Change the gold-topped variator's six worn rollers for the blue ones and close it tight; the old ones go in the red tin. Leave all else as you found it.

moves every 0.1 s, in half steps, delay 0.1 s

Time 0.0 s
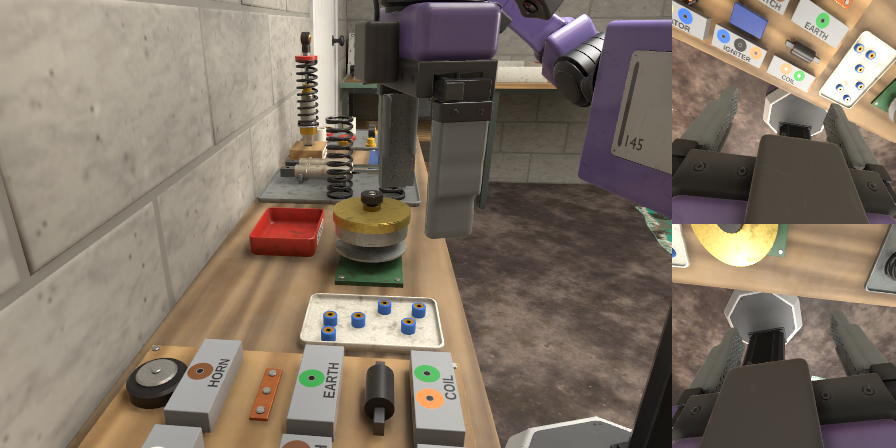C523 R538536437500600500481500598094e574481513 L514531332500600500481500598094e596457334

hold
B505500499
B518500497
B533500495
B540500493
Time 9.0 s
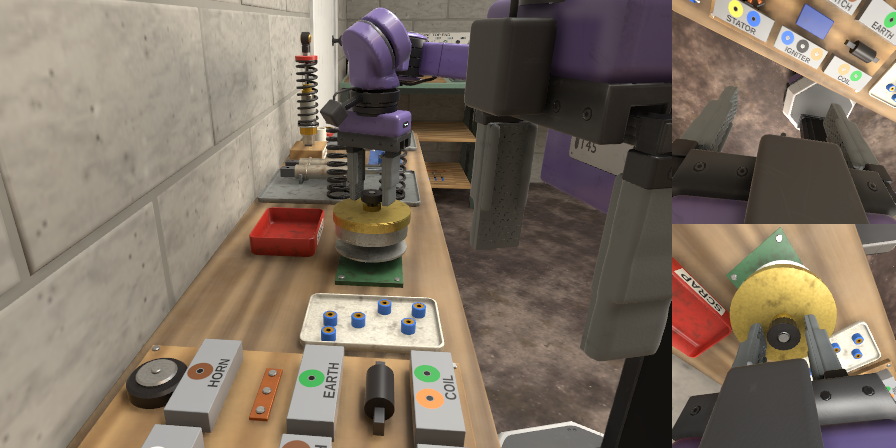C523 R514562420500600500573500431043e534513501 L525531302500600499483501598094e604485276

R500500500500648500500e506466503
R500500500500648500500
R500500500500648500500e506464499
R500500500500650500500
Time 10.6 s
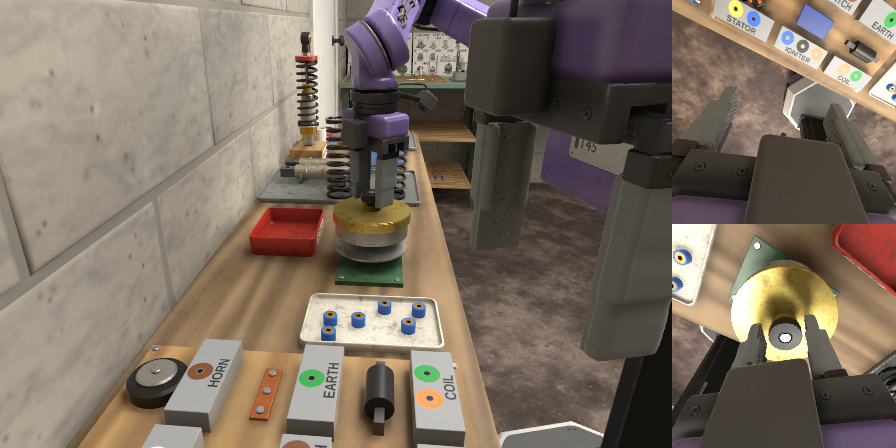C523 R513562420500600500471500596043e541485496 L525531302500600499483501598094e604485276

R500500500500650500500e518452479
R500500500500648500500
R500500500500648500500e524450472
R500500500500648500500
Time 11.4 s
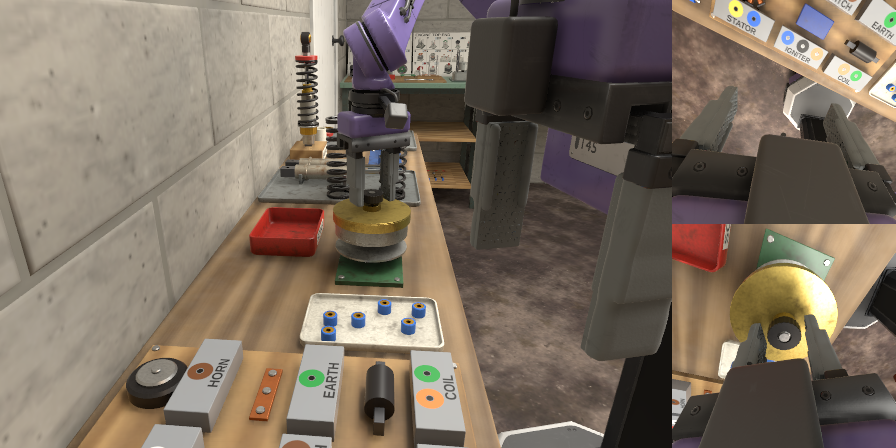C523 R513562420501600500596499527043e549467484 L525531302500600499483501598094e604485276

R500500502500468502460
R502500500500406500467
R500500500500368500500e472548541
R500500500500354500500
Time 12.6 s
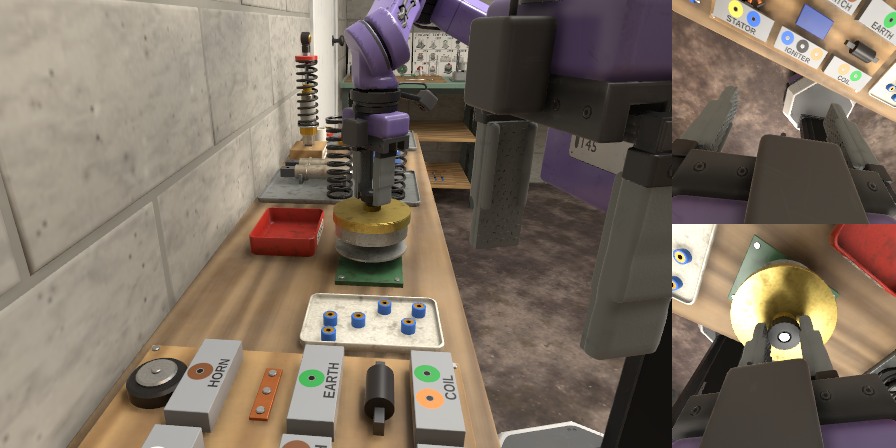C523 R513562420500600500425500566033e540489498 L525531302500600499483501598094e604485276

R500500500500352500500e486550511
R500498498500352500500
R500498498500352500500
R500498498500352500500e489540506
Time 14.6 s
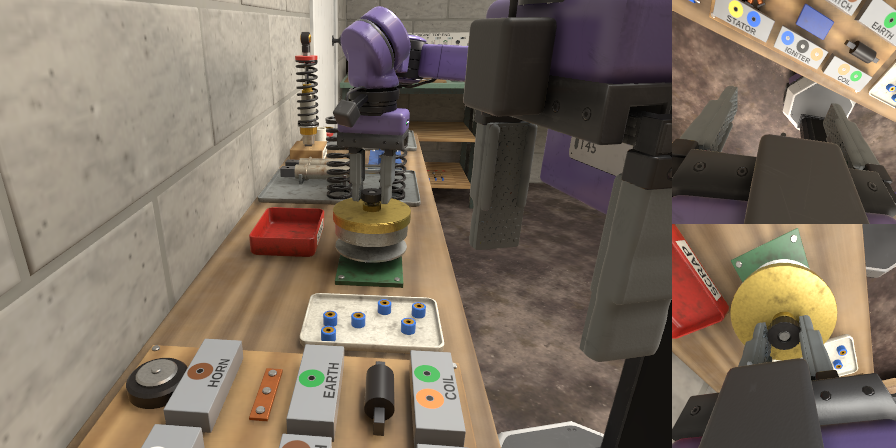C523 R513562420500600500595500470033e534516501 L525531302500600499483501598094e604485276

R502498500500600500500e504474503
R500498502500636500500
R500500502500646500500e506468503
R498500500500648500500
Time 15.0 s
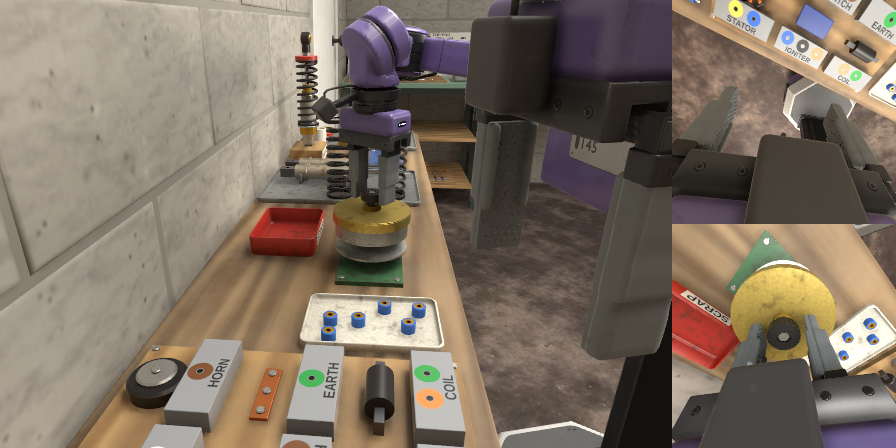C523 R513562420500600500546500411043e535511501 L525531302500600499483501598094e604485276

R500500500500648500500e505466497
R500500500500648500500
R502500500500648500500e507464497
R500500500500650500500
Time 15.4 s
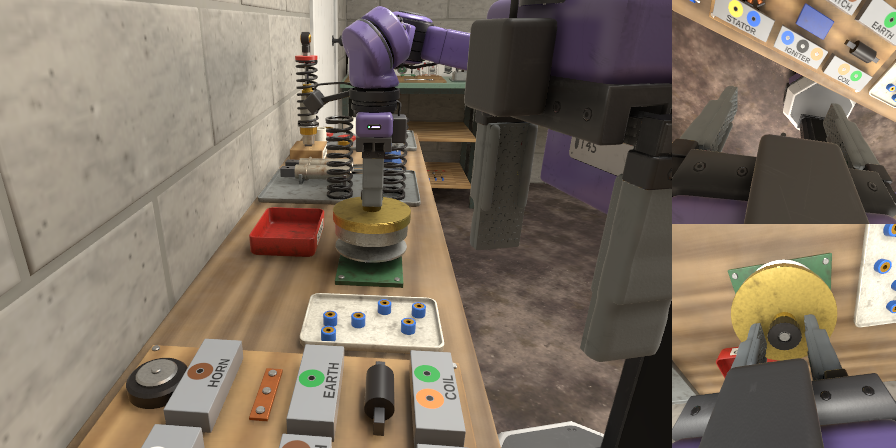C523 R513562420500600500460500408043e536505501 L525531302500600499483501598094e604485276

R500500500500650500500e507464495
R500500500500648500500
R500500500500648500500e509462494
R500498500500648500500
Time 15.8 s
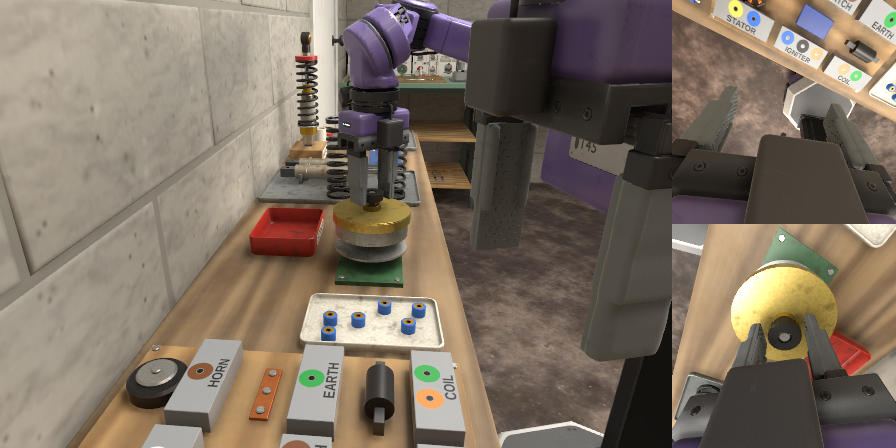C523 R513562420500600500407500462043e537498500 L525531302500600499483501598094e604485276

R500498500500648500500e510460492
R500500500500648500500
R500500500500648500500e511460488
R500500500500650500500
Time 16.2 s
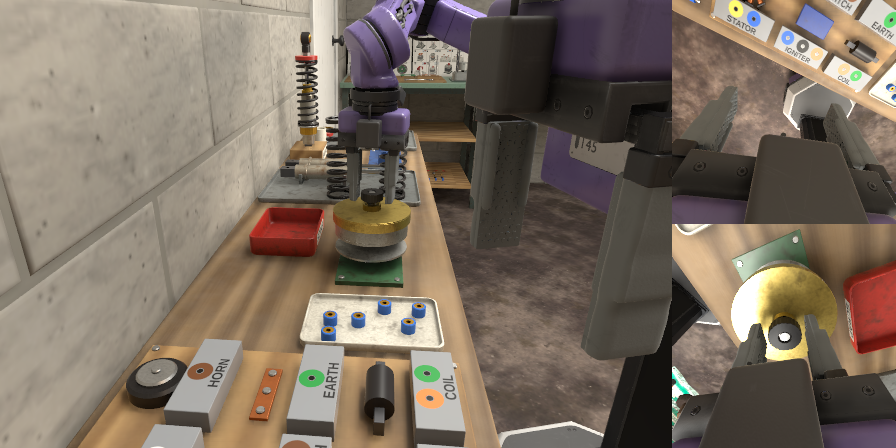C523 R513562420500600500412500548043e539490498 L525531302500600499483501598094e604485276

R500498500498650500500e515456485
R500500500500648500500
R500500500500648500500e516454479
R500500500500648500500
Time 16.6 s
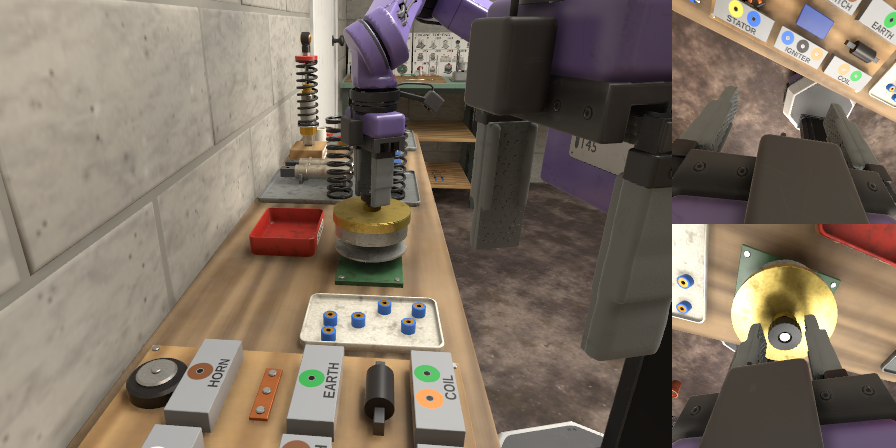C523 R513562420500600500482500598043e542482495 L525531302500600499483501598094e604485276

R500500500500648500500e523450474
R500498500500648500500
R500500500500648500500e527446465
R500498500500648500500
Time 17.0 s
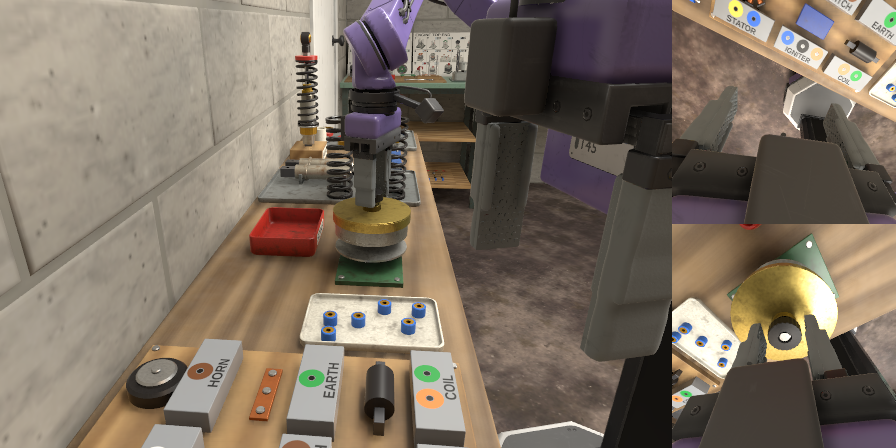C523 R513562420500600500565499576043e546473489 L525531302500600499483501598094e604485276

R500500500500640500500e528450459
R500500502500600502500
R500500500500544502460
R502500500500468500460e493514515
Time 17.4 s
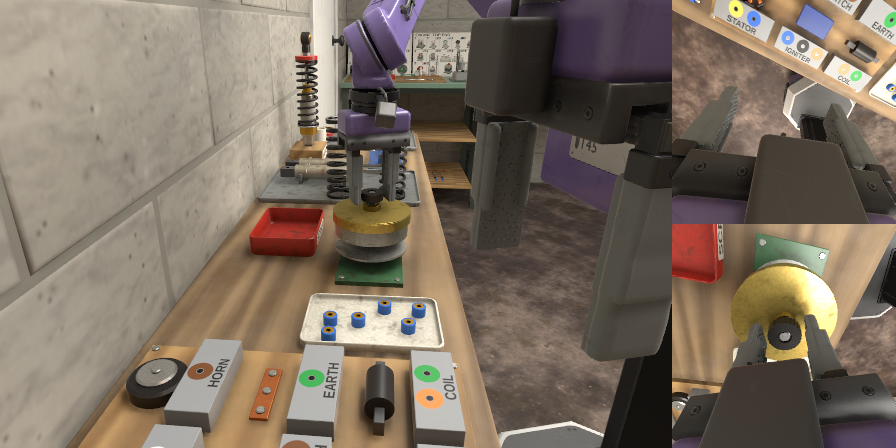C523 R513562420500600500598500522033e550466483 L525531302500600499483501598094e604485276

R502498500500406500467
R500498500500368500500e470554547
R500498500500354500500
R500498500500352500500e469560543
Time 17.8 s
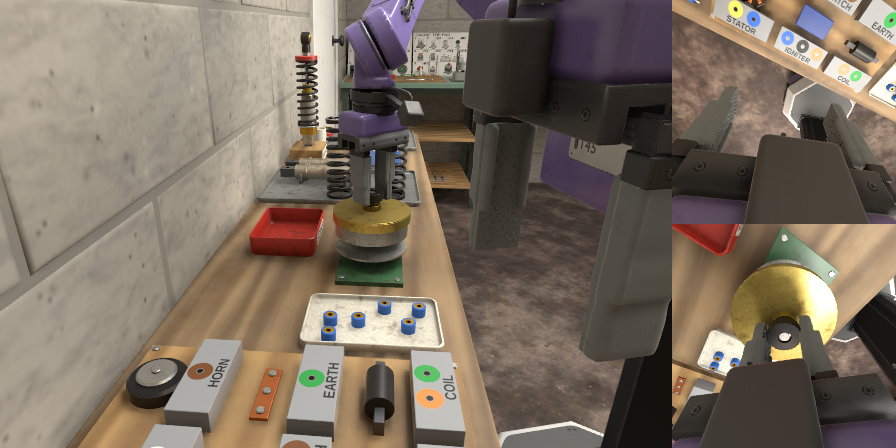C523 R513562420500600500565500576033e546473490 L525531302500600499483501598094e604485276

R500498500500352500500
R500498500500352500500e475556532
R500498500500352500500
R500498500500352500500e481554525
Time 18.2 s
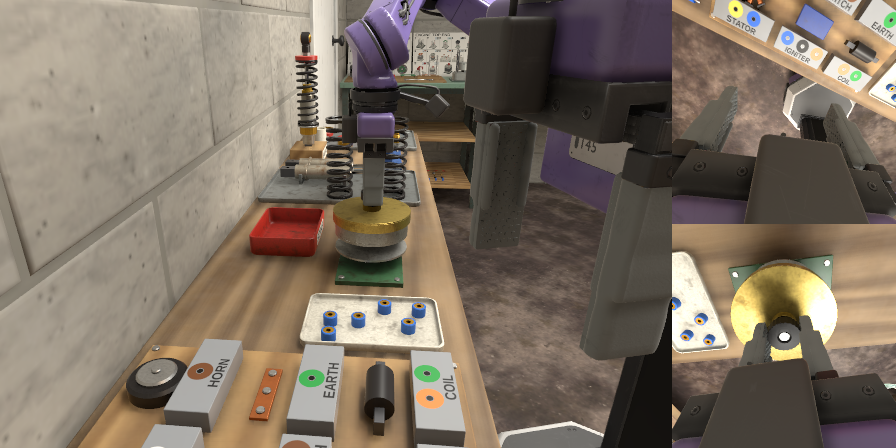C523 R513562420500600500482500598033e542483495 L525531302500600499483501598094e604485276

R500498500500350500500
R500498500500350500500e484550517
R500498500500352500500
R500498500500352500500e486546511
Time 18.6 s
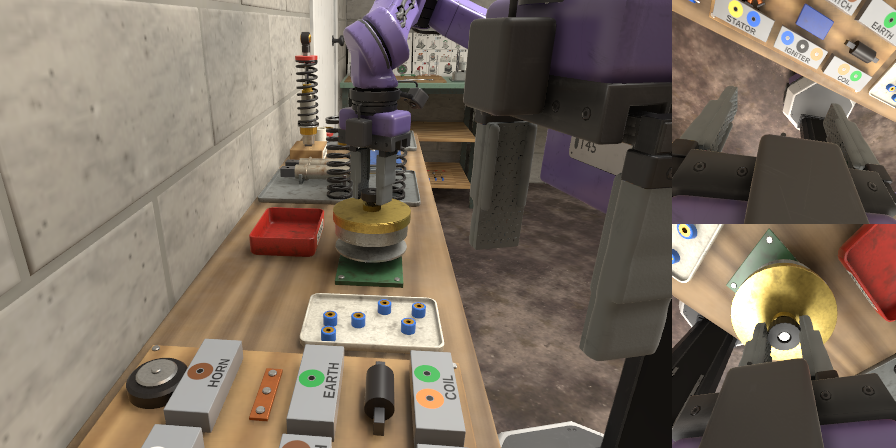C523 R513562420500600500412500548033e539491499 L525531302500600499483501598094e604485276

R500498498500352500500
R500498498500352500500e486546507
R500498498500352500500
R500498498500352500500
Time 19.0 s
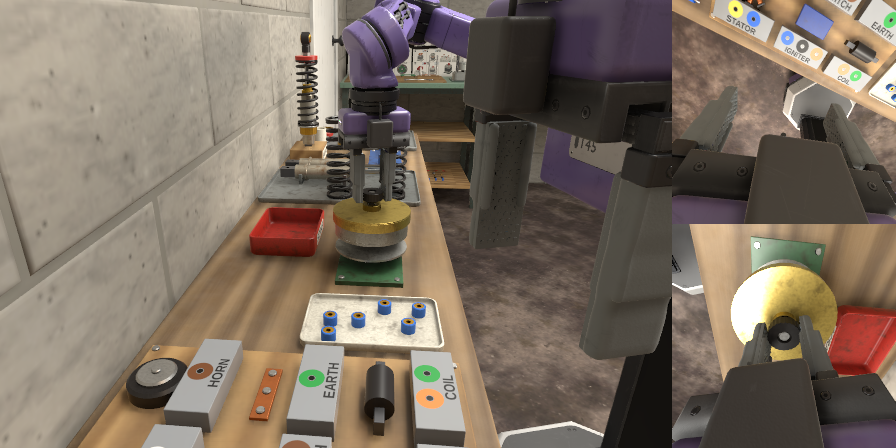C523 R513562420500600500412500452033e537498500 L525531302500600499483501598094e604485276

R500498498500350500500e491538504
R502498498500350500500
R502498500500350500500e493540505
R502498500500352500500
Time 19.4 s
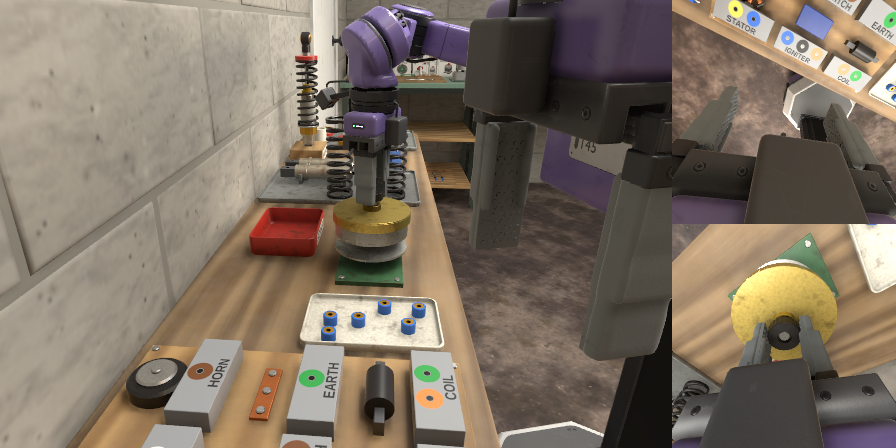C523 R513562420500600500472500404033e536505501 L525531302500600499483501598094e604485276

R502496500500352500500e493540503
R502496500500352500500
R502496500500352500500
R502496500500352500500e496540501
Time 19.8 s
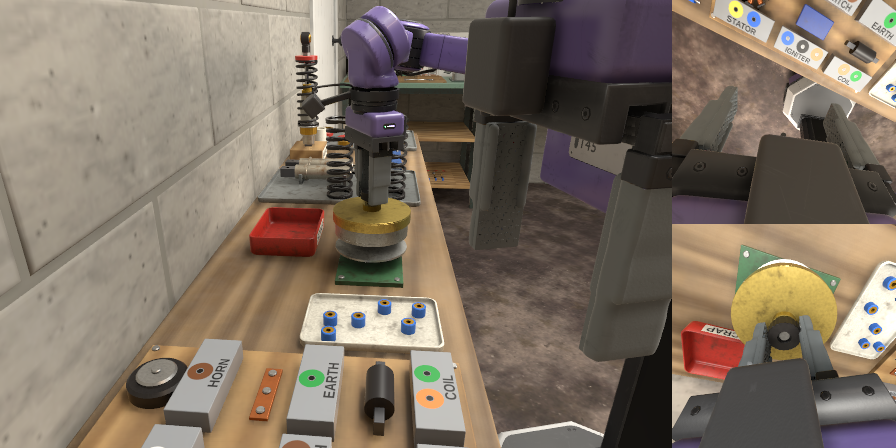C523 R513562420500600500556500417033e535511501 L525531302500600499483501598094e604484276

R502496500500358500500
R502496500500400500500
R502496500500448500500
hold
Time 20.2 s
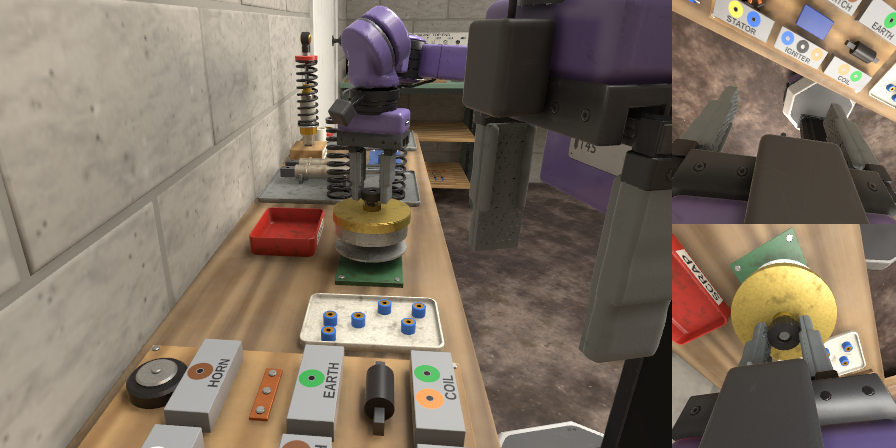C523 R513561420500600500595500469033e534516501 L525531302500600499483501598094e604485276

hold
hold
R502500500
hold
hold
hold
R500500500
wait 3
R500500500500508500510
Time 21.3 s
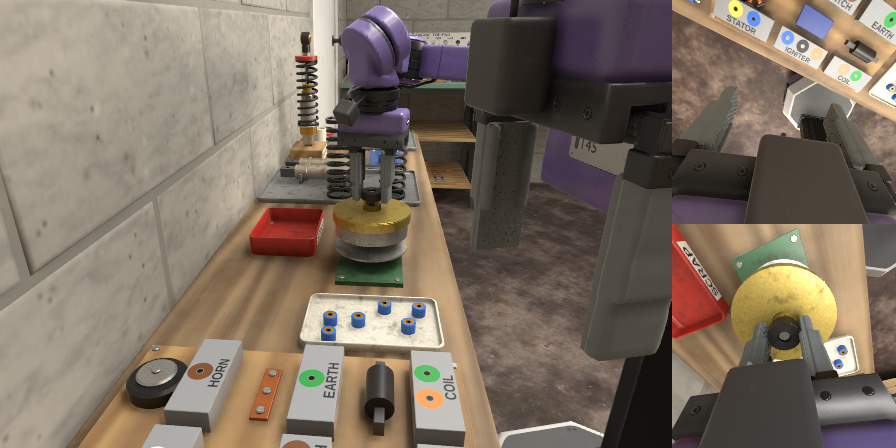C523 R513561420500600500595500469033e534516500 L525531302500600499483501598094e604485276

R502498500500548500500
R502498500500596500500
R500496502500632500500e506466503
R500498502500644500500
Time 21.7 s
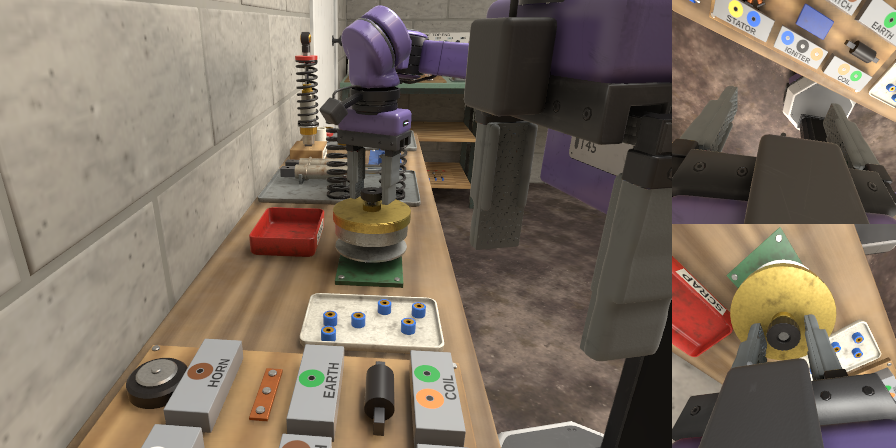C523 R513561420500600500564500424043e534512501 L525531302500600499483501598094e604485276

R500498500500648500500
R500500500500648500500e506466501
R500500500500648500500
R500500500500648500500
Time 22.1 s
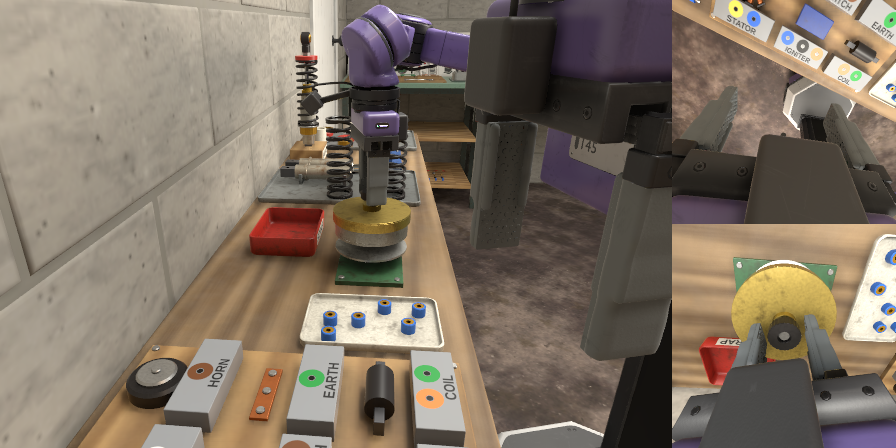C523 R513561420500600500493500400043e535506501 L525531302500600499483501598094e604485276

R500500500500648500500e509462498
R500498500500650500500
R500500500500650500500e509464496
R500498500500648500500
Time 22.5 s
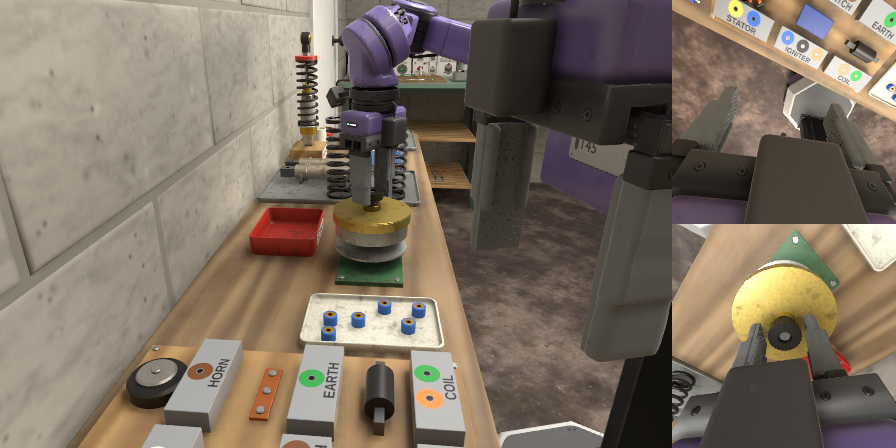C523 R513561420500600500418500443043e537499500 L525531302500600499483501598094e604485276

R500500500500648500500e508462491
R500500500500648500500
R500500500500648500500e510460490
R500500500500648500500
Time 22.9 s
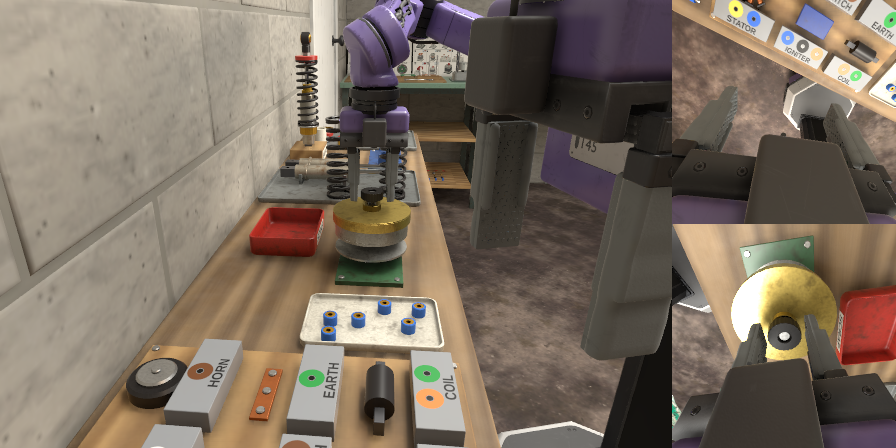C523 R513561420500600500404500528043e539492499 L525531302500600499483501598094e604484276

R500498500500648500500e515458487
R500498500500650500500
R500500500500650500500e516454481
R500500500500648500500
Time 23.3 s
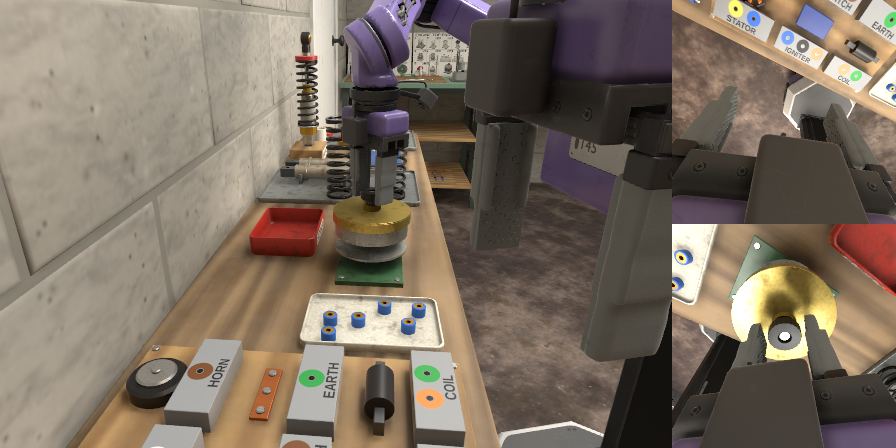C523 R513561420500600500461500592043e541484496 L525531302500600499483501598094e604485276

R500500500500648500500e519452477
R500500500500648500500
R502500500498648500500e527448469
R500498500500648500500e529446465
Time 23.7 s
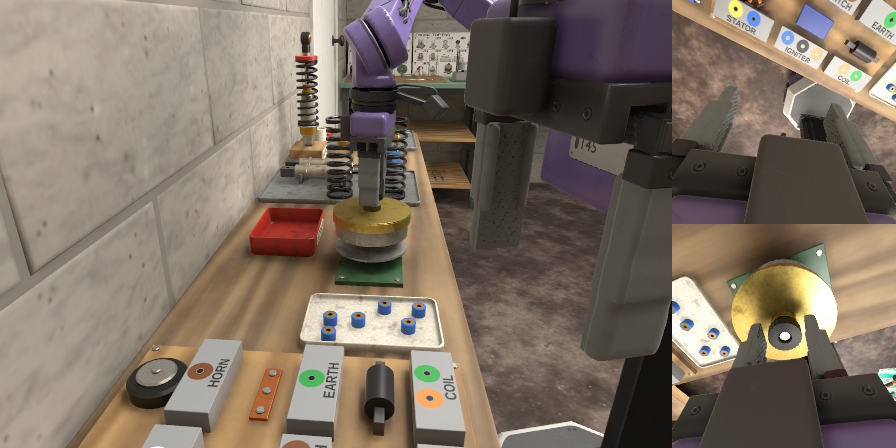C523 R513561420500600500547500588043e545475491 L525531302500600499483501598094e604485276

R500498500500648500500
R500498500500640500500e531448455
R500500500500600500500
R500500500500544500460
